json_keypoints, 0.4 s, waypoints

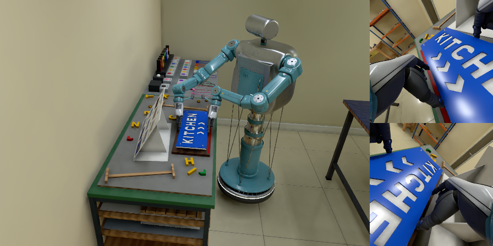R 617 -112 884, -1 2 -100, 68 73 1, 60, tips 15 -6 124, 15 95 127, 6 44 74. L 484 9 883, 12 -11 -99, -66 -75 0, 64, tips 10 6 123, 15 -104 124, 7 -43 74. Base. Camera 1573 1155 1820, -53 -68 -50, -79 61 2
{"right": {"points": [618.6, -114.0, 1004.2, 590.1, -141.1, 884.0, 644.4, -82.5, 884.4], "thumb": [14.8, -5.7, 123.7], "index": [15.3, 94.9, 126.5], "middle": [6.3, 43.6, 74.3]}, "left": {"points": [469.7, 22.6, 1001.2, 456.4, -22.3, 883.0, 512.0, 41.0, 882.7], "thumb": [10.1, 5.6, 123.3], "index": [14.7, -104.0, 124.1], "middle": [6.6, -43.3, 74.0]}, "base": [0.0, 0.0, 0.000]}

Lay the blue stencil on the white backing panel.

{"right": {"points": [613.2, -111.1, 1002.1, 588.7, -133.0, 882.2, 632.3, -84.3, 882.2], "thumb": [19.6, -3.2, 124.4], "index": [20.3, 88.1, 127.5], "middle": [6.3, 43.5, 73.6]}, "left": {"points": [471.0, 18.4, 1002.0, 459.2, -27.0, 883.8, 514.6, 36.1, 883.9], "thumb": [21.6, 4.4, 124.2], "index": [19.7, -109.0, 122.2], "middle": [6.6, -44.1, 73.4]}, "base": [0.1, 0.2, 0.000]}
